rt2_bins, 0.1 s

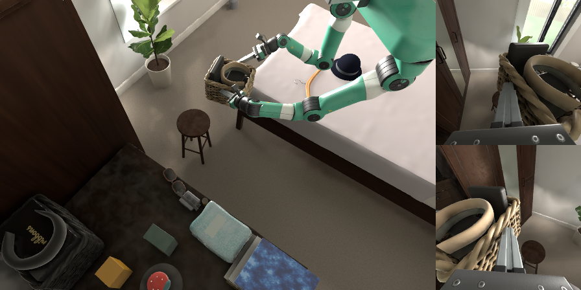R 397 -293 1212, 90 -1 -44, -13 -96 -24, 0. L 515 -122 1213, 36 -82 -44, -83 -50 25, 0. Base. Camera 730 721 2243, -11 -48 -87, -98 21 1

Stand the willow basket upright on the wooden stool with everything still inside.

0 128 128 128 128 128 128 255 128 128 128 128 128 128 255 132 136 123
